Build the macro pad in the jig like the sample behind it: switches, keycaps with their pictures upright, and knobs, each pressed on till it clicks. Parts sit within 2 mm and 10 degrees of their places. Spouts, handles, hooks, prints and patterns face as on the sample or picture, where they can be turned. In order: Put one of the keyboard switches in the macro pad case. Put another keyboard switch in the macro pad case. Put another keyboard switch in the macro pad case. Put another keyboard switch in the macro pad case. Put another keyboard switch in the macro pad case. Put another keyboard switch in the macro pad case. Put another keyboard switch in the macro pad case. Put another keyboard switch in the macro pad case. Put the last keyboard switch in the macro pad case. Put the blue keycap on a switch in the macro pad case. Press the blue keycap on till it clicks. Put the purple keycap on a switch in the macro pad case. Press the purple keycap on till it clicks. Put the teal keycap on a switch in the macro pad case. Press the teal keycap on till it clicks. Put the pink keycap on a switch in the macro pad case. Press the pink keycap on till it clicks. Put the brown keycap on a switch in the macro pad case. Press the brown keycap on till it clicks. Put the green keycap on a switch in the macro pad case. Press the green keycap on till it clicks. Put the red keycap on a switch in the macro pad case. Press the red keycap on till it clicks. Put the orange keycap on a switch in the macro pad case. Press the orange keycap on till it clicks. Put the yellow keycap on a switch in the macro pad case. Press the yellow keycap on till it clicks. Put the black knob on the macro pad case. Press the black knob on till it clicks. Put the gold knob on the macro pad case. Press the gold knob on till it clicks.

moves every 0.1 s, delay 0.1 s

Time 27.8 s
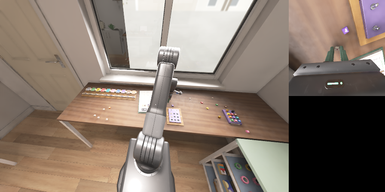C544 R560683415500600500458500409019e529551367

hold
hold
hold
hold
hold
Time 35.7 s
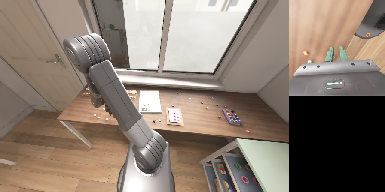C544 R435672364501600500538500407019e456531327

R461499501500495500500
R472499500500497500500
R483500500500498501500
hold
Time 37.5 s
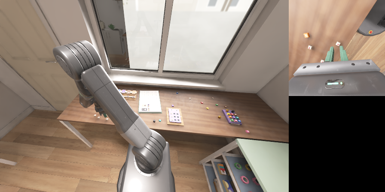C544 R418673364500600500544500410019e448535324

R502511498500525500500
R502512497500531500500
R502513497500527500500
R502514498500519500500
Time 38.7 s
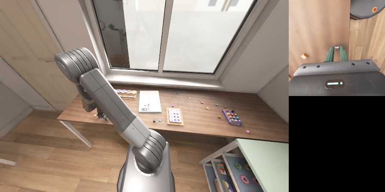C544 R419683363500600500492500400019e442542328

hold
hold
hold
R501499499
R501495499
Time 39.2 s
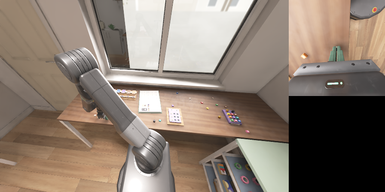C544 R419683363500600500492500400003e442542328

R502490500
R510482500
R520476501
R532475502
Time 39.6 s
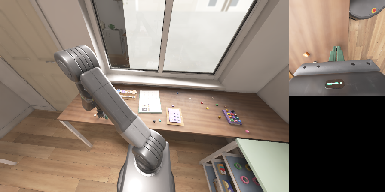C544 R422677363500600500492500400003e448536326

R543479503
R549486504
R552494504
R554498504
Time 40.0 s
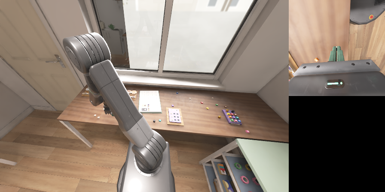C544 R438670365500600500492500400003e458529326

R554499504
R554500504
R553500504
R553499504
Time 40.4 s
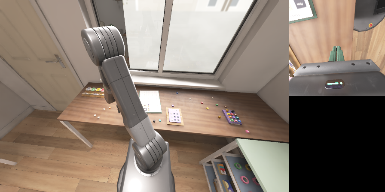C544 R465670367500600499492499400003e473525332

R554499504
R554500504
R553500504
R553500504500501499500
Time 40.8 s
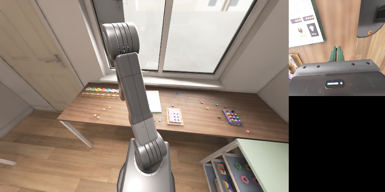C544 R485669369500600500492500400003e483524335

R554499504
R554499504
R553500505
R553500505
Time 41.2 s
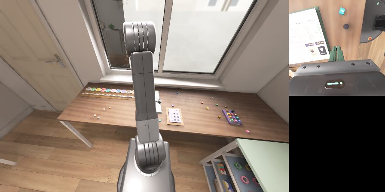C544 R509669370500600499491499400003e497524339

R553500505
R553499505
R554499504
R554500504
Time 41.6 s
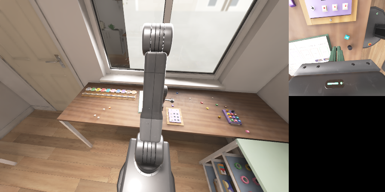C544 R532669373500600499491499400003e512526342

R553500505
R551501505
R547502504
R536505503
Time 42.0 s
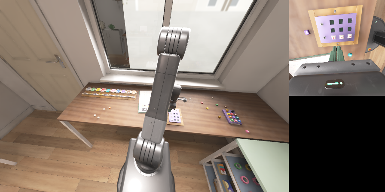C544 R556670375500600499491499400003e527529343

R524508502
R512508501
R503505500
R500502500
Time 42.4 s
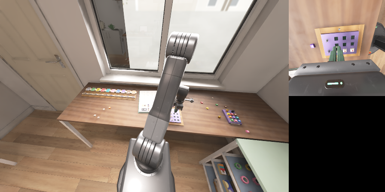C544 R567673376500600499491499400003e534533346

hold
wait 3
R499499499
R497499499
hold
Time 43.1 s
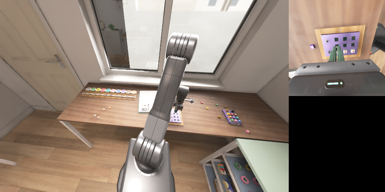C544 R568674376500600499491500400003e535533346

hold
hold
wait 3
R500504499
R500509499501501500500
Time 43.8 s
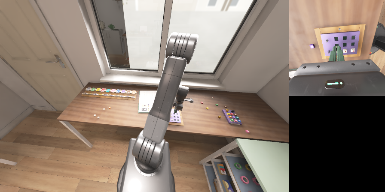C544 R567674376500600499491500400003e534533346

R499510499
R499509499
R499507499
R500506499
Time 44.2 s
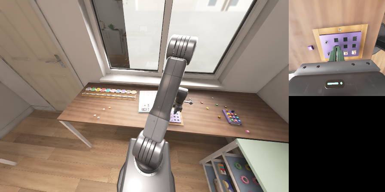C544 R567678376500600500490500400003e536536349

R500507499
R499508499
R499512499
R499516499
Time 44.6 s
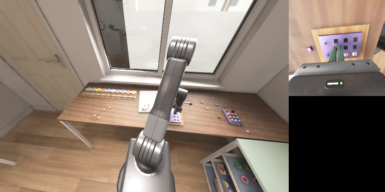C544 R567680376501600501490501400003e537538351

R499516499499500501500
R499515499
R499508499
R499502499
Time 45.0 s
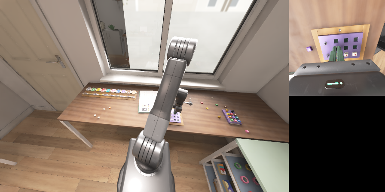C543 R568680376500600500490500400003e538538352

R499501499
hold
hold
R499501499500500500516
hold
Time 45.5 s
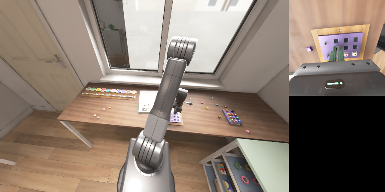C544 R567680376500600500490500400003e537537350

hold
hold
R500500500
hold
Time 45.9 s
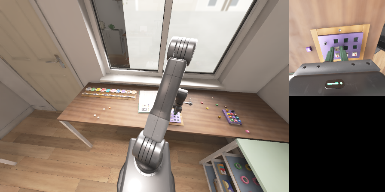C544 R567680376500600500490500400019e537538351

R499497499
R499493499
R497488499
R492483500
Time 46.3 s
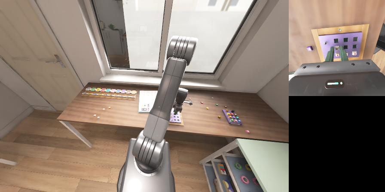C544 R567678376500600500490500400019e536537350

R480483501
R467489503
R456495503
R448497504
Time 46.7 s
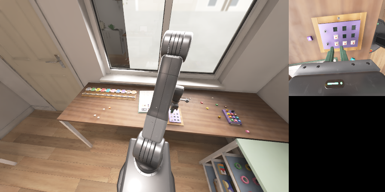C544 R556673377500600500490500400019e529532346

R445499504
R445500504
R445500504
R444499504
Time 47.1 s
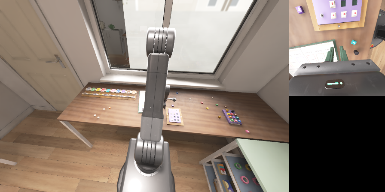C544 R532672379500600500490500400019e514529347

R444499505
R445500505
R445500505
R445499505
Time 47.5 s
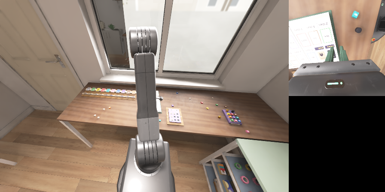C544 R508672381500600500490500400019e498529346

R445499505
R445500505
R445500504
R445500505
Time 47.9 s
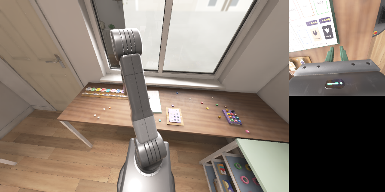C544 R483672383500600500490500400019e483530344

R445500505
R445499505
R445499504
R446499504
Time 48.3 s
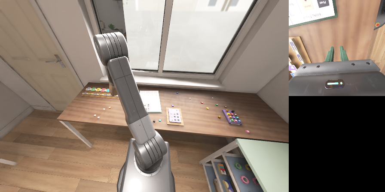C544 R458672385500600500490500400019e470532341

R446500505
R446500505
R446499504
R446499504
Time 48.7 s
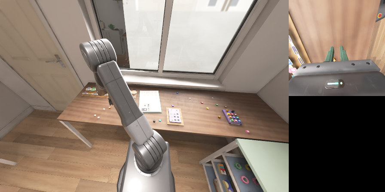C544 R434673387500600500490500400019e458537339

R448500505
R450501505
R457504503
R469508502
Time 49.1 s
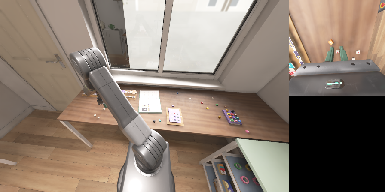C544 R411673390500600500490500400019e446544338

R482509501
R493507500
hold
R501500499
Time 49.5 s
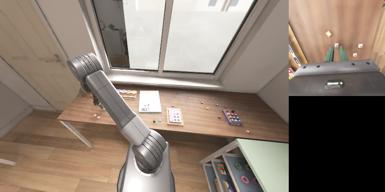C544 R404677390500600500490500400019e441550339

hold
R501500500
hold
R501501499
R501505499
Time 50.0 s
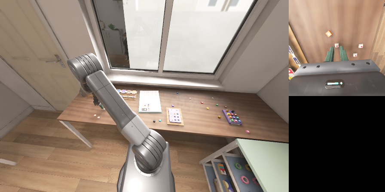C544 R404677390500600500490500400019e441550339

R501510499
R501512499500499500500
R501510499
R501506499
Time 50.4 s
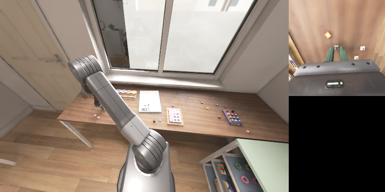C544 R404682390500600500491500400019e439553340

R501503499
hold
hold
R501499500501500500481
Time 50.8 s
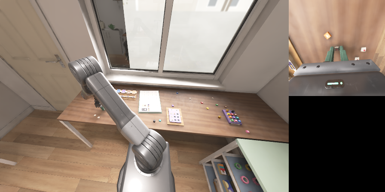C544 R404683390500600500491500400019e439554341

hold
R500499499500500500500
hold
hold
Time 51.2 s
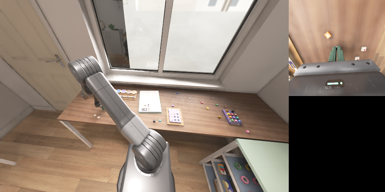C544 R404683390500600500491500400003e438554341

hold
R501500499
R502496499
R503491499
R510482498
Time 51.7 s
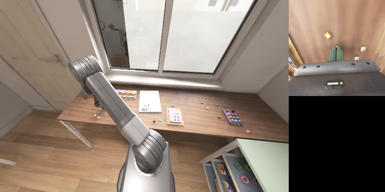C544 R404682390500600500491500400003e439553340

R519475497
R532474495
R544478493
R550486492
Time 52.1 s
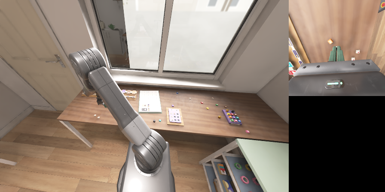C544 R415672389500600500491500400003e446545338

R553493492
R554497492
R554499492
R554500491
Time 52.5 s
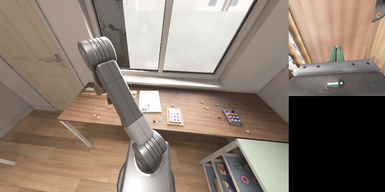C544 R438669385500600500491500400003e458535337

R554499491
R555499492
R555500492
R554500492
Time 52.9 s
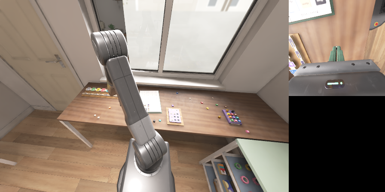C544 R462669382500600500491500400003e470530338

R554499492
R554499492
R554500491
R554500491
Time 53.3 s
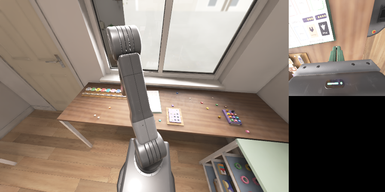C544 R486670379499600500491500400003e482527340

R554499492500501499500
R554499492
R554499492
R554499492
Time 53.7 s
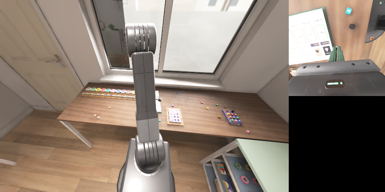C544 R510669375500600500490500400003e496525341

R554500492
R554500492
R554500492
R554500493
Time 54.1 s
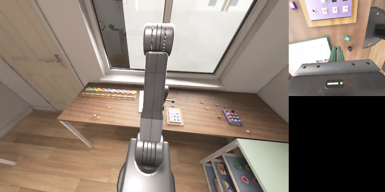C544 R534669372500600500490500400003e511526342

R554500493
R552500493
R547502493
R537506495
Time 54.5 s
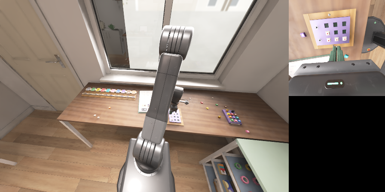C544 R557670369500600500490500400003e526527341

R525508497
R512507498
R504505499
R500502500
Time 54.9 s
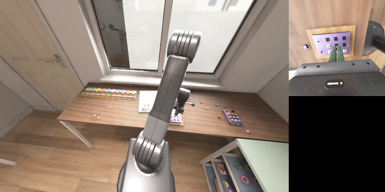C544 R567673367500600500490500400003e535531342

hold
hold
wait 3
R499505499
R498510499
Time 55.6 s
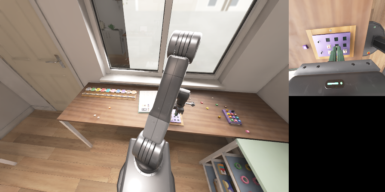C544 R567674368500600500490500400003e536532344

R499511500
R499508500
R499507499
R499506499
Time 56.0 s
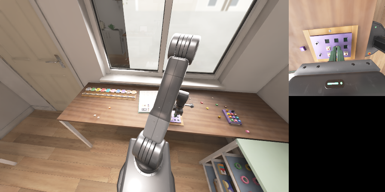C544 R566678368500600500490500400003e537534346

R500507499
R500509499
R500512499
R500516499
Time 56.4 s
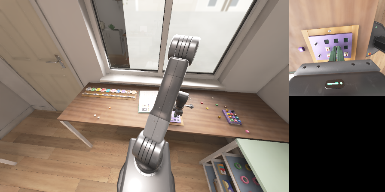C544 R567680368500600500490501400003e538535348

hold
hold
R500508499
R500502499
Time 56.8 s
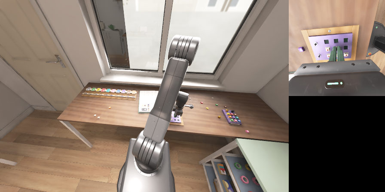C543 R567680368500600501490501400003e538536349

R500501499
hold
R500501499500500500500
hold
hold
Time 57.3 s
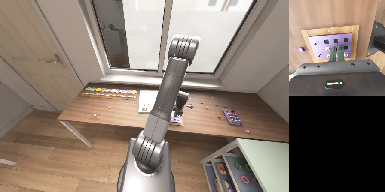C544 R566680368500600500490500400003e538535348

R500501499500500500516
hold
hold
hold
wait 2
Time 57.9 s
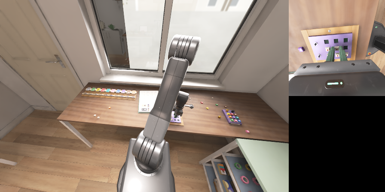C544 R566680368500600500491500400019e538536348

R499498500
R499495500
R499491499
R495486499
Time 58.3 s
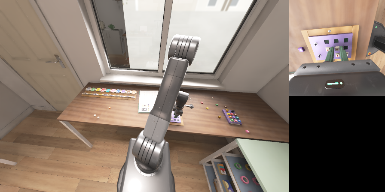C544 R566680368500600500490500400019e537535347

R488482499
R475486499
R462492499
R453496500
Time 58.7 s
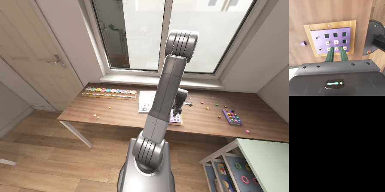C544 R561673368500600500490500400019e531530343

R449498500
R448499499
R447500499
R447500499
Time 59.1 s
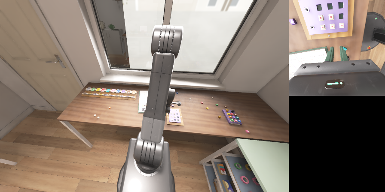C544 R539672368500600500490500400019e517527343

R447500499
R447500500
R447500499
R447499500
